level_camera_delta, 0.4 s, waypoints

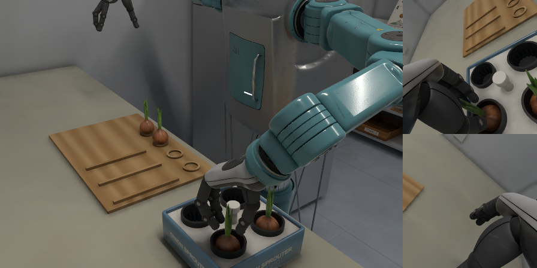R -260 231 1226, 0 100 0, -91 0 -42, 96, tips 15 -12 123, 21 106 124, 4 106 125. L 47 392 478, 0 100 0, 85 0 -53, 24, tips 15 -27 125, 21 -65 125, 4 -65 126. Base. Camera 1345, 0 44 90, 100 -1 0

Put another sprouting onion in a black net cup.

L495446515500502500505t500502500i500497500m500497500 B500500500
